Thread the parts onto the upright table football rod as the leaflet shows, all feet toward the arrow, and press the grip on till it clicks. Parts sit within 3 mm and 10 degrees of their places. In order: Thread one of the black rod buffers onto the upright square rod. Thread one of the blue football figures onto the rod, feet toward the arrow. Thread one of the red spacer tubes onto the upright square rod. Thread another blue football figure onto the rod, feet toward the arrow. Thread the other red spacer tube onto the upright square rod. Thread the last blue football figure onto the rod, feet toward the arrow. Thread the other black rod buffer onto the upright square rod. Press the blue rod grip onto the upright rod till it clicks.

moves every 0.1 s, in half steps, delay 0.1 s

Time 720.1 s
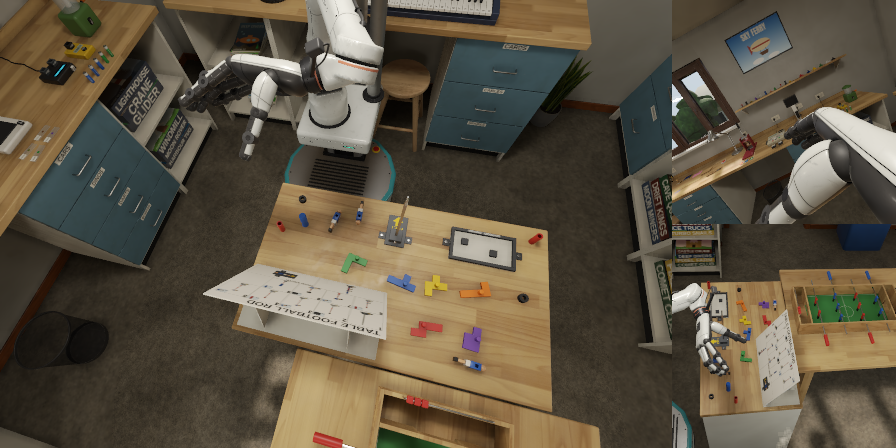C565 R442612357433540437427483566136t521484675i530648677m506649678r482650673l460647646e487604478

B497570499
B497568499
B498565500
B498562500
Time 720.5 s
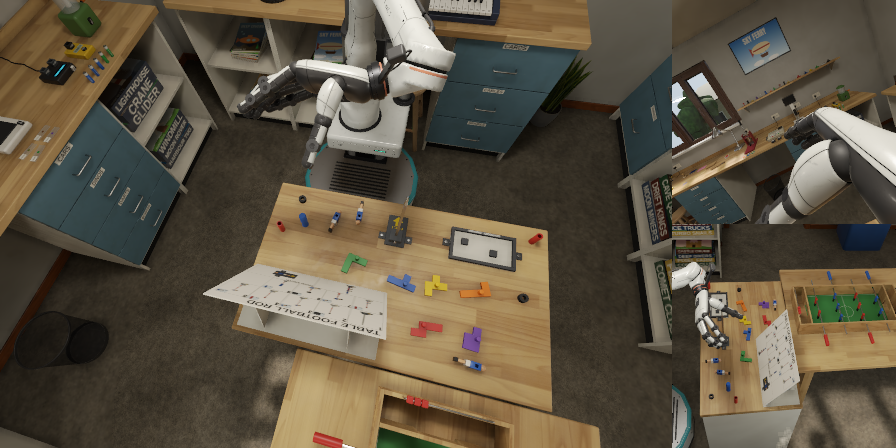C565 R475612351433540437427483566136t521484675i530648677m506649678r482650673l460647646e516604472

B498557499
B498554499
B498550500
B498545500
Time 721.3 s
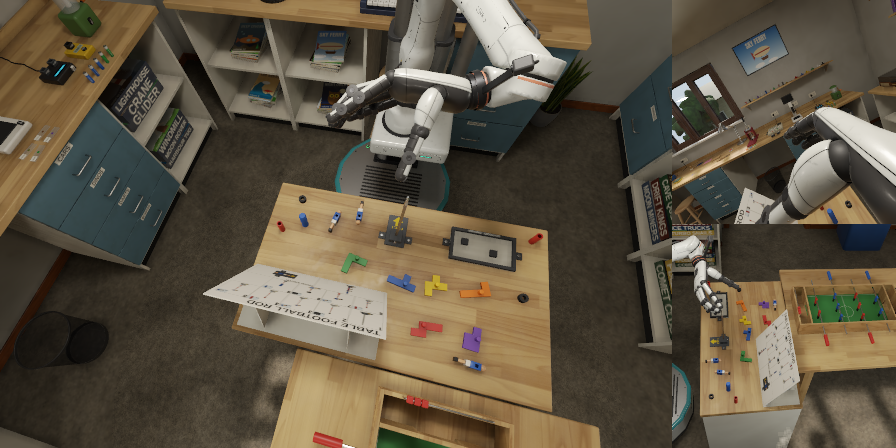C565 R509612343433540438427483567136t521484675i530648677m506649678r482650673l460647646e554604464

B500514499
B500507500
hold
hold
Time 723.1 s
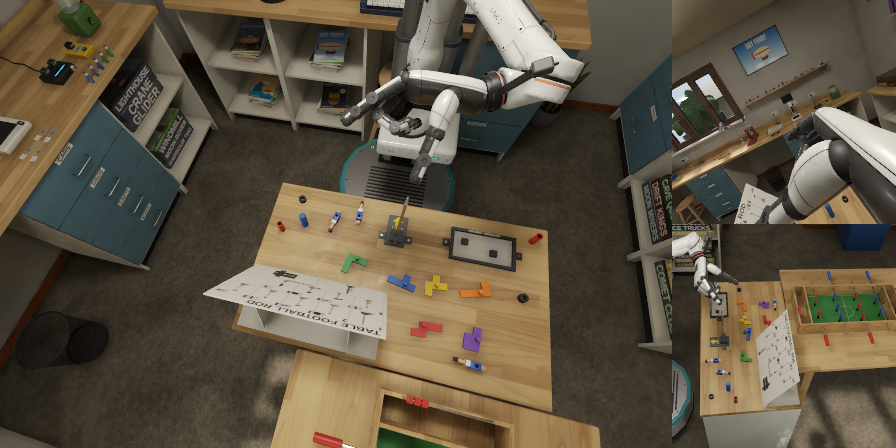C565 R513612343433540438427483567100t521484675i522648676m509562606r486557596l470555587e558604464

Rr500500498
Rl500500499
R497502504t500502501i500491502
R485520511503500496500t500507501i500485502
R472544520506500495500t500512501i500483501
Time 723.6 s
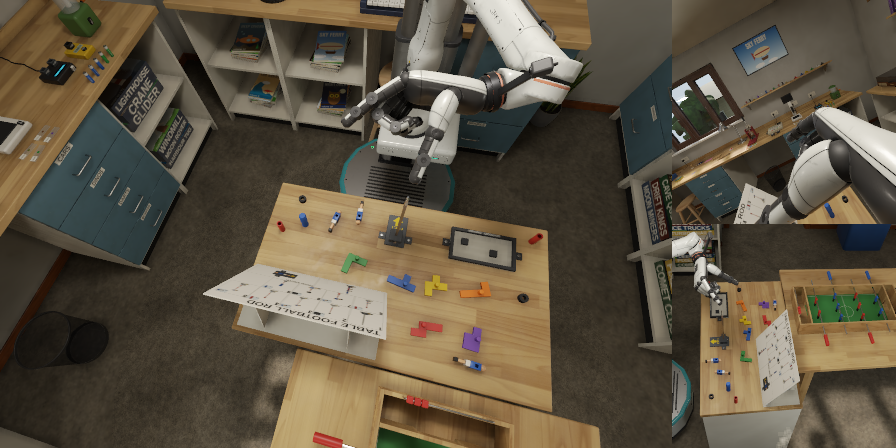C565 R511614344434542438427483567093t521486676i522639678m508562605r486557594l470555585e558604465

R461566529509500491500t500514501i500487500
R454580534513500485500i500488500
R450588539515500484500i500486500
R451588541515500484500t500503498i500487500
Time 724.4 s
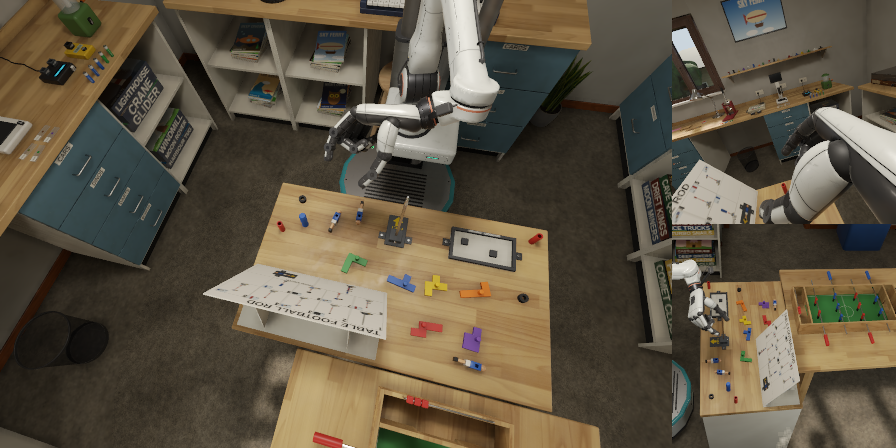C565 R492651359444563447425487565051t522511677i522605678m508562605r486557594l470555585e557604477

R451588538513504485500t500511500i500496500
R452588540513506485500t500511500i500496500
R451590538515506484500t500511500i500497500
R453588537514506482500t499511500i499497500
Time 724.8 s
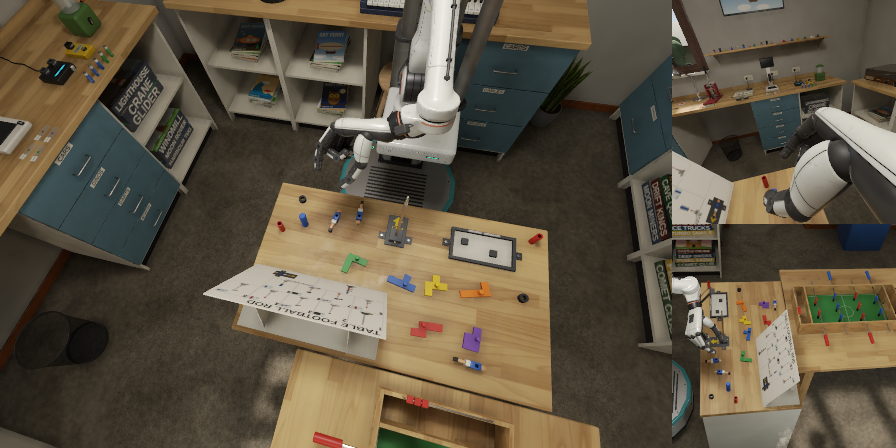C565 R480674369451575456426490566032t522527677i522599678m509561605r486557594l470555585e559604476

R453588537514506482500t500502500
R451588538515506484500t501511498i501486497m500500498r500501498l501500498
R458578533510506489500t500503500i500499500m500501500r500501500l501500500
R468560526506504493500t500504500r500500501
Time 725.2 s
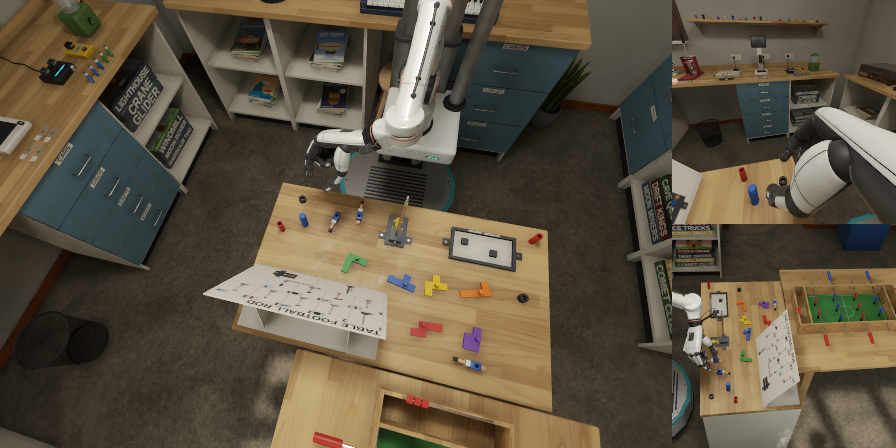C565 R471693376458583464427493568021t522535676i522593677m509562604r486557593l470555584e558604470

R482534517t500502500i500501500m500500501r500500501l500500501
Rt501513497i502487496m500500497r500500496l500501497
R500498500t499501500i499502500m500500501r499500500l500500501
R502498499502500499500t499497501r500500501l500500501
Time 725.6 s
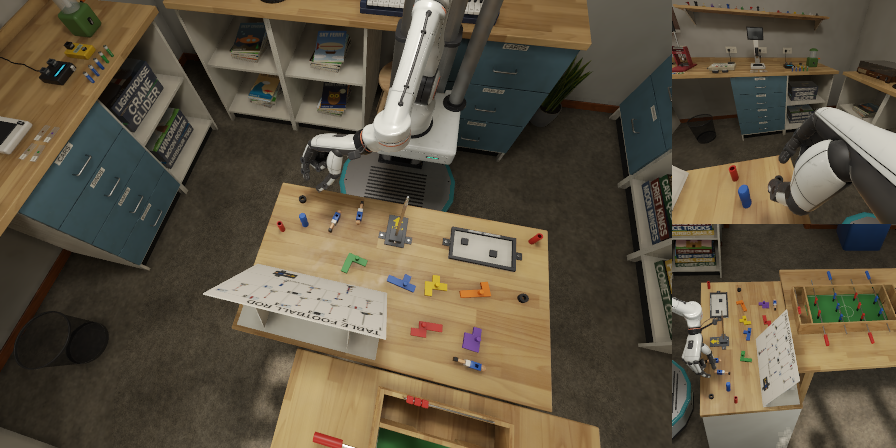C565 R470696378458584465427493568015t522541675i523591677m509562604r486557592l470556584e557604469

R500500500
hold
R498500501
R492510511501504497500
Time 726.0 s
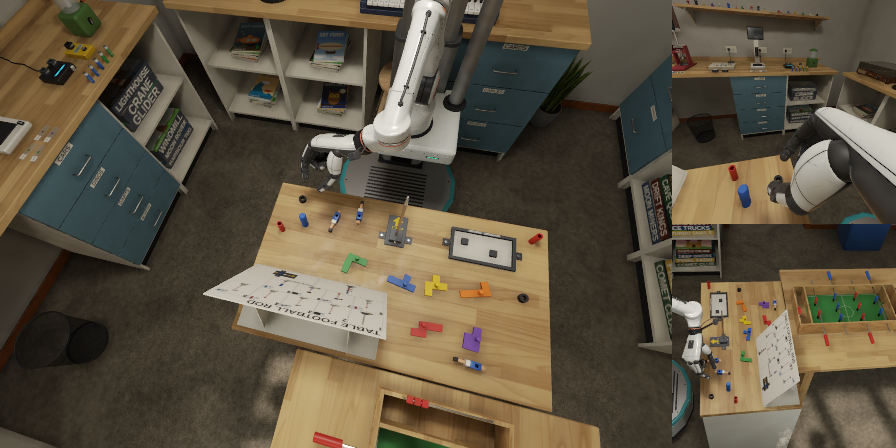C565 R470696378459584465427493568022t521536676i522597678m509562606r486557594l470556585e557604468

R481522522504508494500
R473544528507510490500
R472562531507512490500
R474570534505508491500
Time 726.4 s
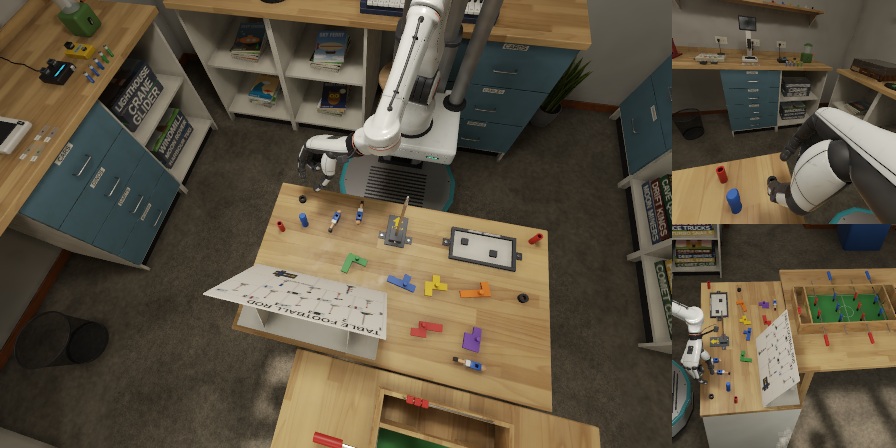C565 R464707384462588472433495574022t521536676i521597678m509562606r486557594l470556585e555604463

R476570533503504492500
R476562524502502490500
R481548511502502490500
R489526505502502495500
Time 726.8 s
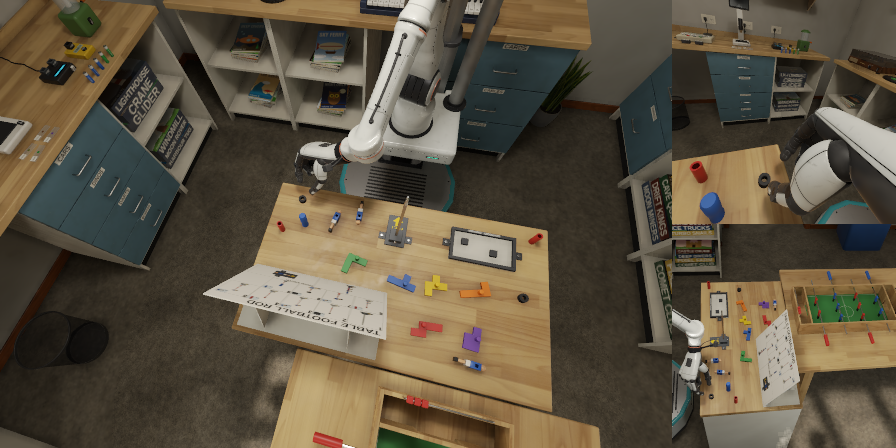C565 R459720389468591474433498575022t521536676i521597678m509562606r486557594l470556585e550605457

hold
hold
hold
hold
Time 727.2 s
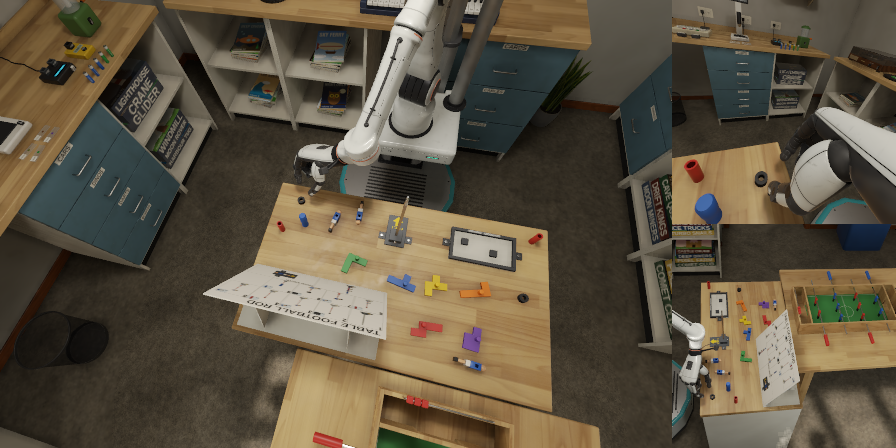C565 R459720389468591474434498575022t521536676i521597678m509562606r486557594l470556585e550605456

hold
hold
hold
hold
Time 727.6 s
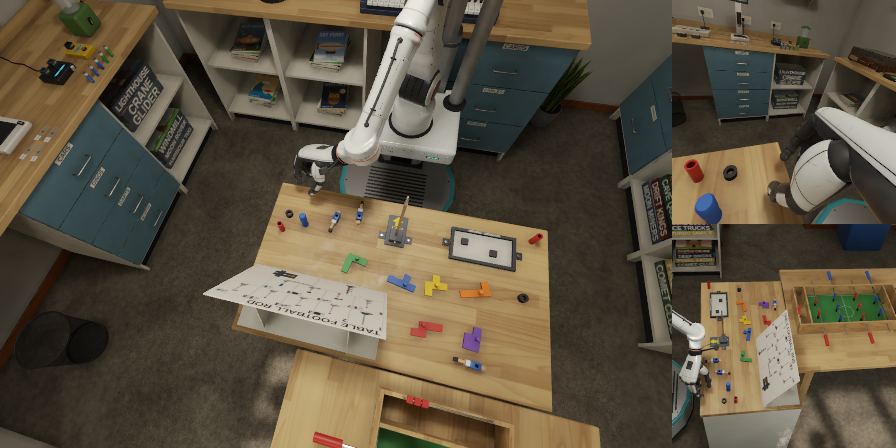C565 R459720389468591474434498575022t521536676i521597678m509562606r486557594l470556585e550605456

hold
hold
R493492494500490500500
R484486490499482498500
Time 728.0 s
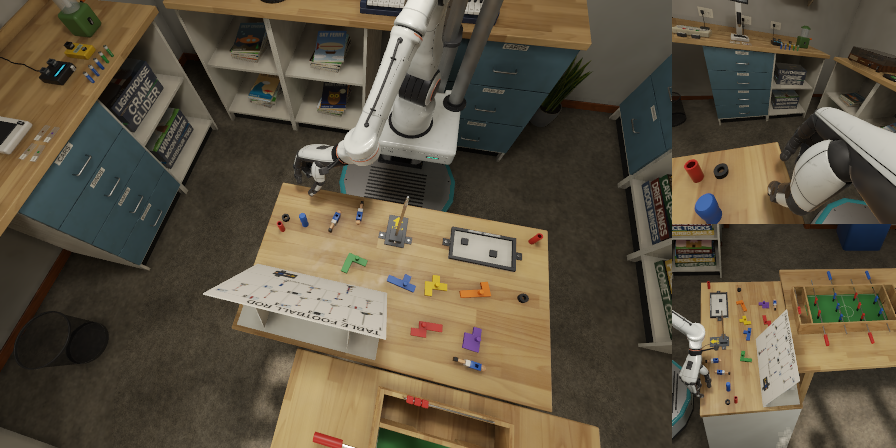C565 R459720388469591473431498573022t521536676i521597678m509562606r486557594l470556585e550605457

R475488485497474499500
R468494479496468502500
R468496478497464504500
R468496478499464503500
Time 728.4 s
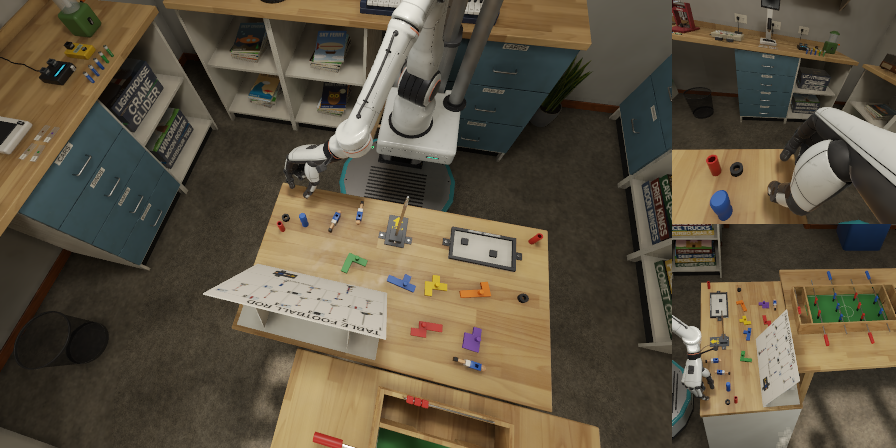C565 R452718383477591465415499552022t521536676i521597678m509562606r486557594l470556585e550604459

R468496478501464502500
R466498478501464502500
R466500478501466502500
R466500478498466501500
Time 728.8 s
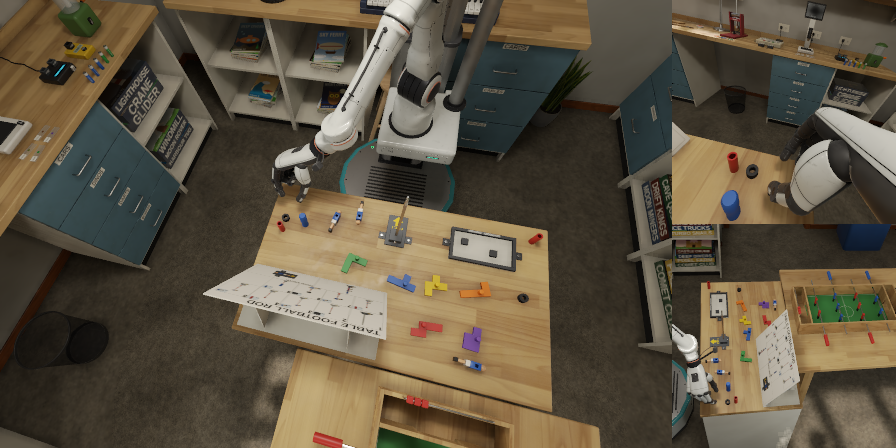C565 R446719378486591462405498531022t521536676i521597678m509562606r486557594l470556585e548605458

R472502478496472502500
R478506481496480502500
R490504489499490503500
R497500497
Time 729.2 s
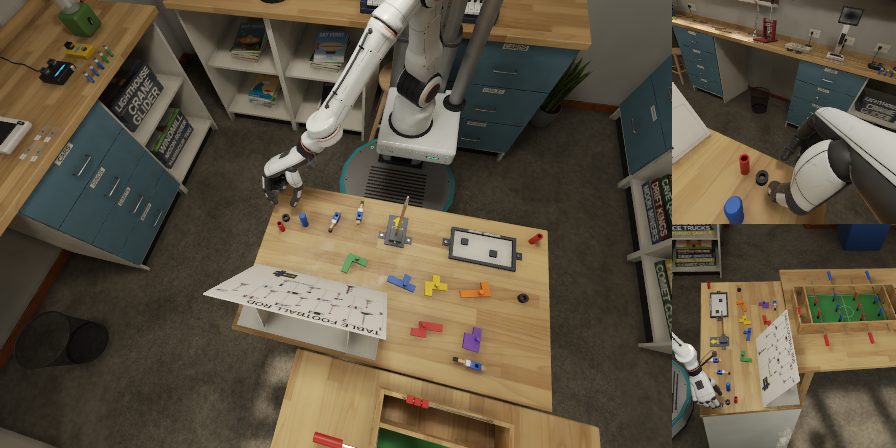C565 R441720374492591459401498514022t521536676i521597678m509562606r486557594l470556585e544606456

R500496500498500501500
hold
hold
hold
hold
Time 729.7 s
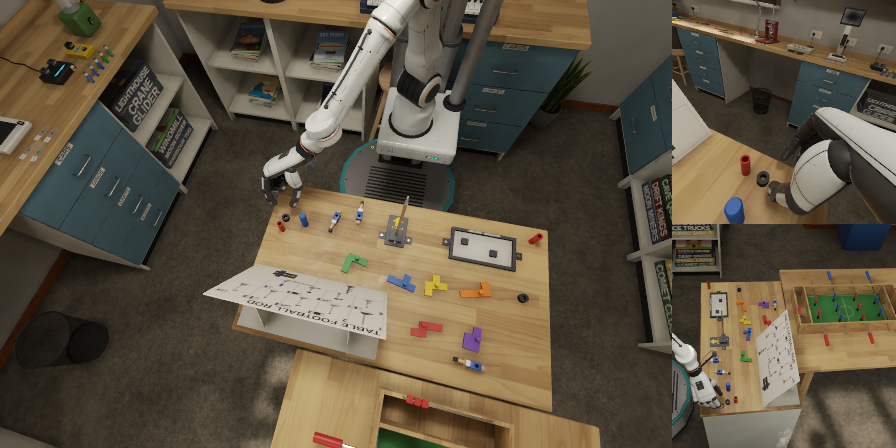C565 R441720374492591458401498515022t521536676i521597678m509562606r486557594l470556585e544605456

hold
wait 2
R500516487
R499534474
R498542472
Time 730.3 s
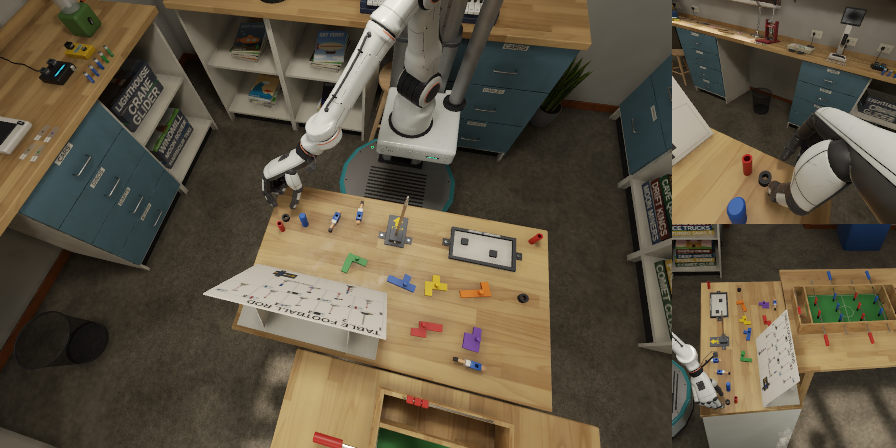C565 R441725370492591459401498515022t521536676i521597678m509562606r486557594l470556585e541606453

R498536477
R499530483
R500522487
R501510493
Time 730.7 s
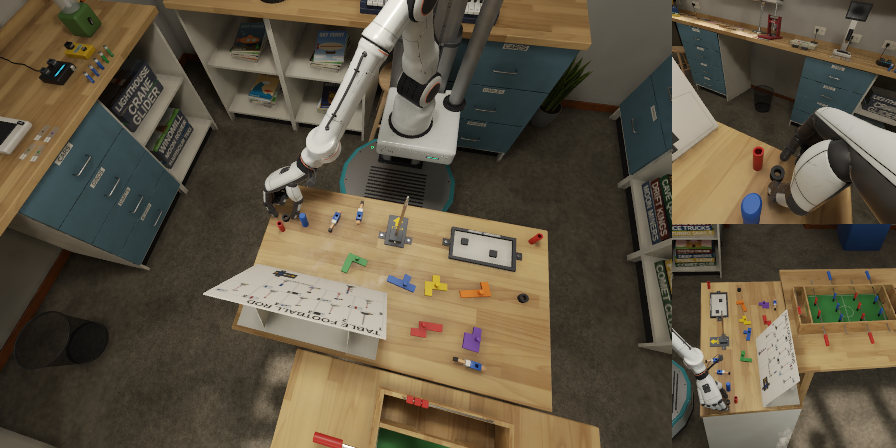C565 R440730367492591458401498515022t521537676i521597678m509562606r486557594l470556585e536608448

hold
hold
R502502499t500498501
R503500501501500502500t500502500i500498500
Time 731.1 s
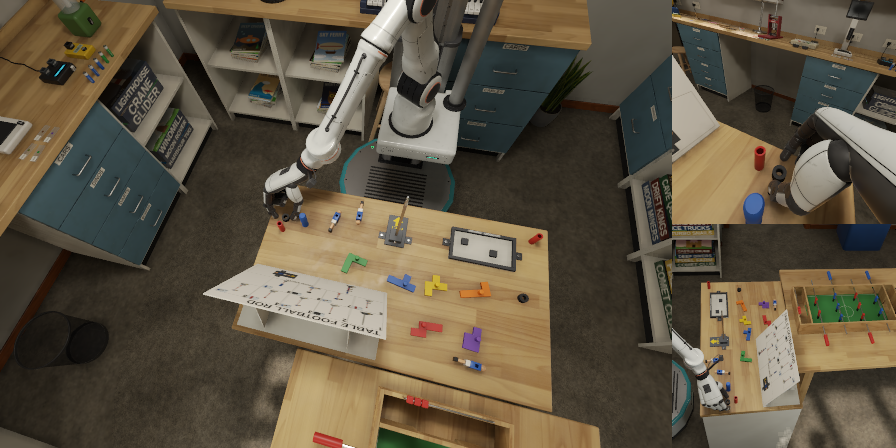C565 R440730367493591458401499514021t521537676i521597678m509562606r486557594l470556585e536609448

Rt500504500i500496500
Rt500504500
Ri500496500
Rt500504500i500496500
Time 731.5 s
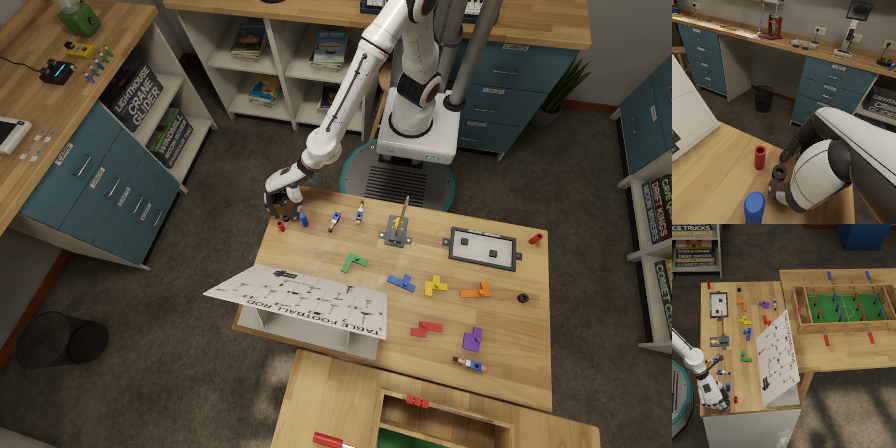C565 R441730367492591458401498514017t522540677i522593678m509562606r486557594l470556585e536608448

Rt499504500i500496500
Rt499504500i500496500
Rt499504500i500496500
Rt499505500i500495500
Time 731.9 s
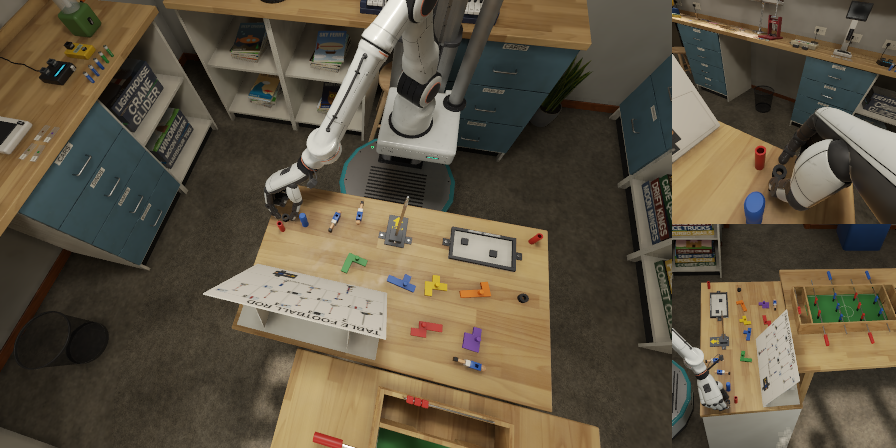C565 R441730367492591458401498514012t522543677i522589678m509562606r486557594l470556585e536608448

Rt499505500i500495500
Rt499503499i500498499
Rt500509497i501493497m500500497r500500498l501500498
Rt500514496i502488496m500499495r500500496l501501496
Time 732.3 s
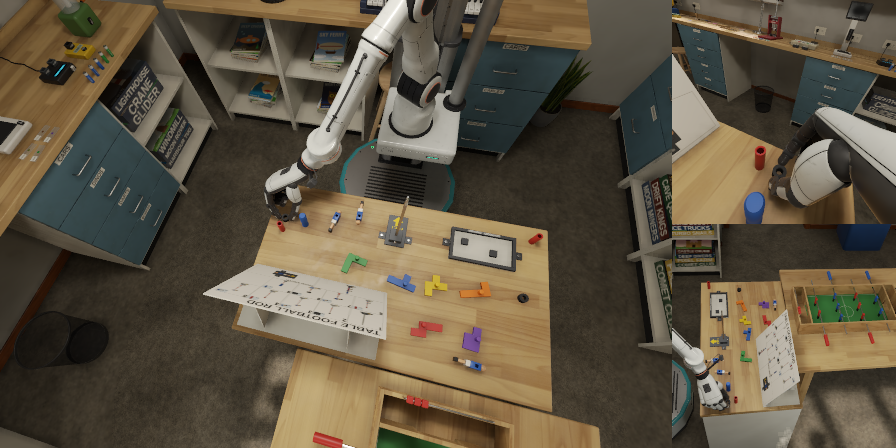C565 R441730367492591458401498515010t523544677i522586678m509562606r486557593l470556584e536608448

Rt500516495i502487496m500499495r500500496
Rm500500495r500500496l501501496
Rm500500495r500500496l501501497
Ri502487496r500500496l501501497
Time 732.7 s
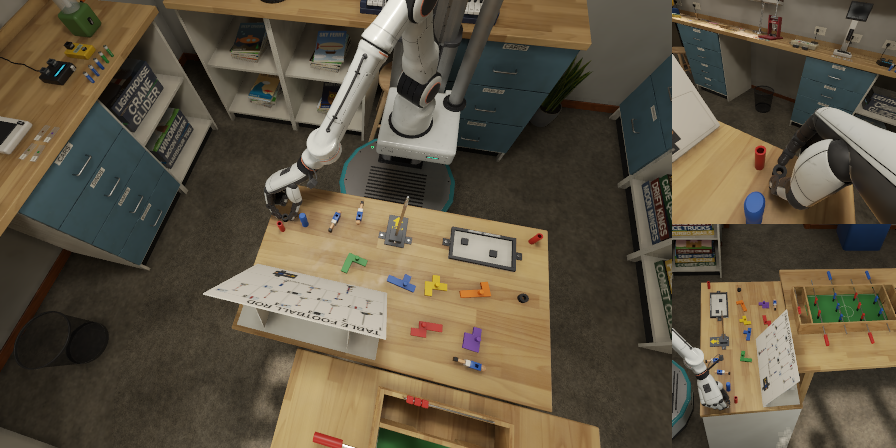C565 R441731367492591458401498514008t523545676i522586678m509562599r486557588l470557579e536608448

Rm500500496r500501496l500501497
Rm500500496r500501496l500500497
R502496504m500500496r499501496l500500497
R510480511500502500500m500500496r499501496l500501497
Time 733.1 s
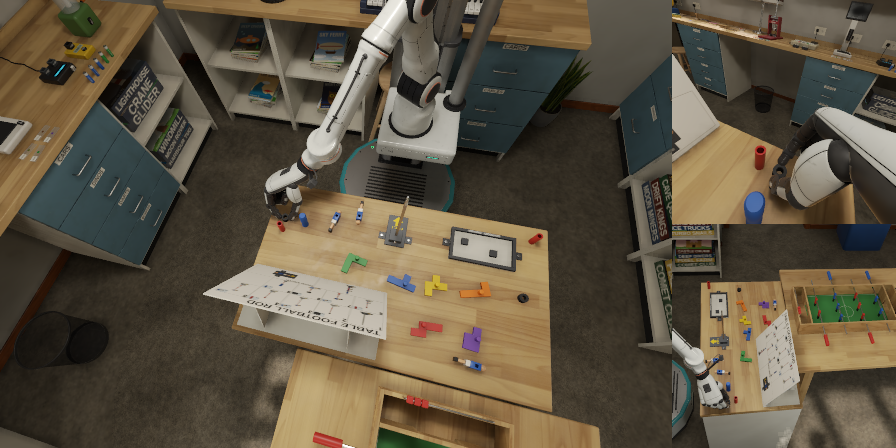C565 R441731367492591459401498515008t522545676i522586678m509562594r486558583l470558575e536608448

R520460519498506501500t500512497i501489497m500500496l500501497
R541440527498510501500t500511497i501490497m500501497r500502498l500501498
R561432531500512500500t501512497i502489497m500502498
R576426522500512500500t501514496i502487496r500502499
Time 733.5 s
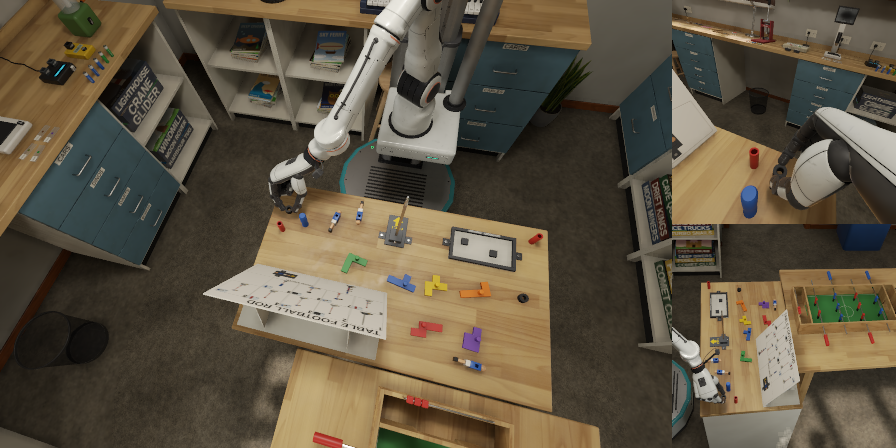C565 R449719372488590458402497522009t522545676i522586678m509563590r486559580l469559573e548605458

R584428510502508499500i502486496r499502499
R587430497
R587434488503500497500
R589436483
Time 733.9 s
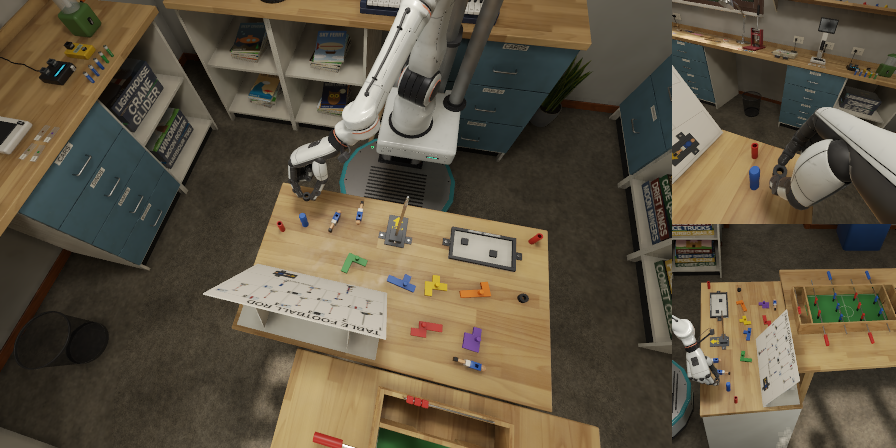C565 R467703372485590459404496526009t522545676i522586678m509564589r485561579l469559572e560604473

R589436478503496496500
R588436475505494496500
R585436474503494496500
R587434473503492496500
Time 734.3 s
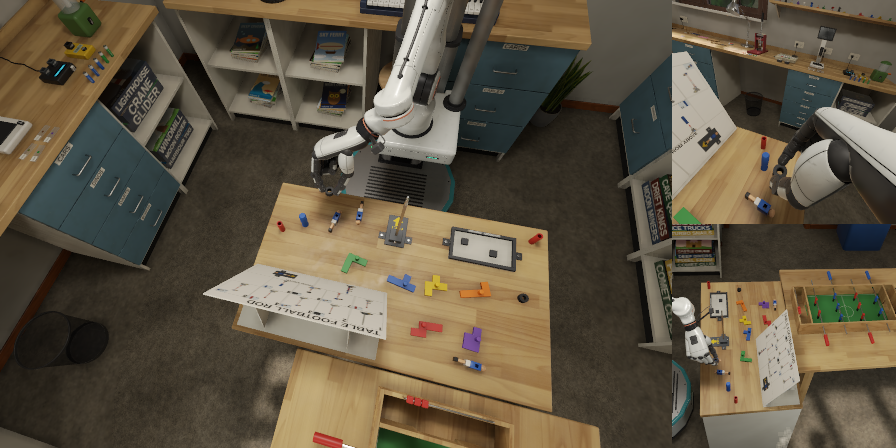C565 R489687367486591460403495524009t522545676i522586678m509564589r485561579l469559572e563605483

R586434476503492496500
R588434475501492497500
R588436475500492496500
R587436477500492496500
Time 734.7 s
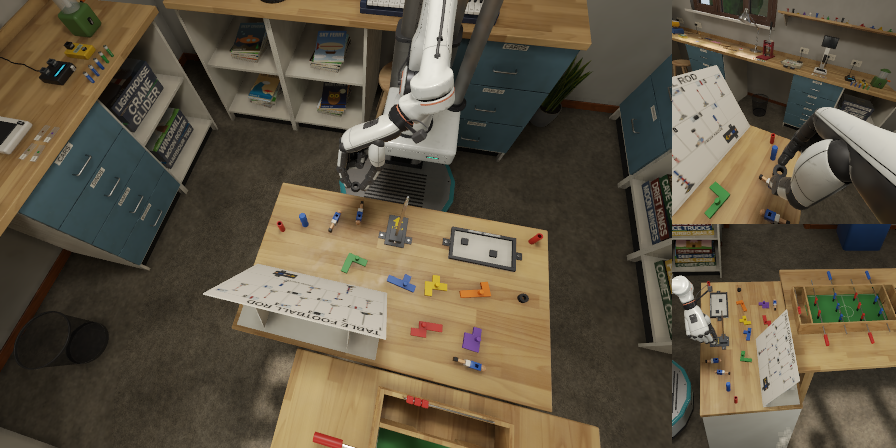C565 R506674362488591460402496520009t522545676i522586678m509564589r485561579l469559572e559606487

R585436478
R587436479498494496500
R587438477498492496500
R576448478498494496500
